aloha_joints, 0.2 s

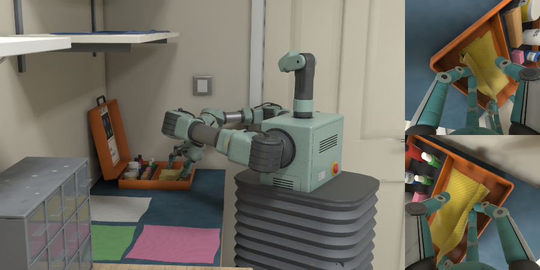R joints 89 38 -90 89 -136 81 3, 665 -209 55, 48 5 -87, -76 -47 -45, 35, tips 0 -54 147, 10 6 147, -10 6 147. L joints 97 -2 -103 83 -139 98 88, 582 -73 55, 47 9 -88, 76 47 45, 36, tips 0 54 146, 10 -6 147, -10 -6 146. Torso joints 312. Base. Camera -647 1506 643, 57 -80 -21, -81 -58 0
[1.700, -0.033, -1.789, 1.440, -2.434, 1.702, 1.533, 0.25, 0.000, 0.054, 0.146, 0.010, -0.006, 0.147, -0.010, -0.006, 0.146, 1.553, 0.658, -1.579, 1.549, -2.372, 1.419, 0.053, 0.25, 0.000, -0.054, 0.147, 0.010, 0.006, 0.147, -0.010, 0.006, 0.147, 0.312, 0.000, 0.000, 0.000]

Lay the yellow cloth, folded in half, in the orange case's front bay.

[1.730, -0.004, -1.734, 1.431, -2.350, 1.719, 1.468, 0.25, 0.000, 0.055, 0.146, 0.010, -0.006, 0.147, -0.010, -0.006, 0.146, 1.630, 0.621, -1.607, 1.507, -2.311, 1.521, -0.025, 0.25, 0.000, -0.055, 0.147, 0.010, 0.006, 0.147, -0.010, 0.006, 0.147, 0.312, 0.000, 0.000, 0.000]
